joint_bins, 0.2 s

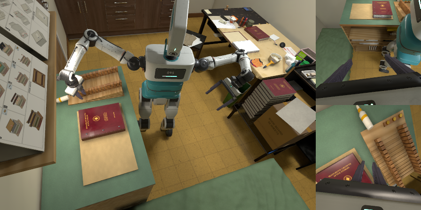R joints 38 121 -52 99 113 -91 -82, 189 -596 157, -23 6 -97, -89 39 23, 30. L joints 55 106 -35 123 -41 80 -44, 307 293 258, 13 -58 -80, -93 -35 10, 128. Torso joints 376. Base. Camera 986 -248 1151, -58 14 -80, 8 99 12

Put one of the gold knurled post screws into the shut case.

145 137 93 109 135 141 95 59 128 128 128 128 128 128 128 255 128 128 128 128
